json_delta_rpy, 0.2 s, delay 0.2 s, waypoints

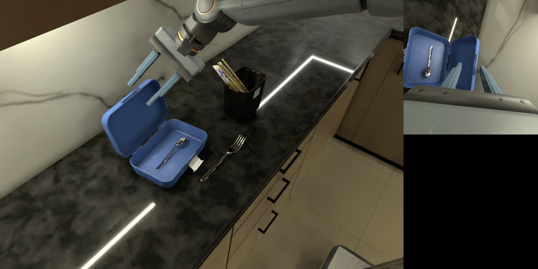R 900 234 1052, 47 48 -74, 80 12 59, 56. Camera 392 612 1531, 44 -54 -72, -77 -64 1

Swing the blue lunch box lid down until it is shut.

{"arm": {"position": {"x": 17.9, "y": 19.2, "z": -31.8}}}
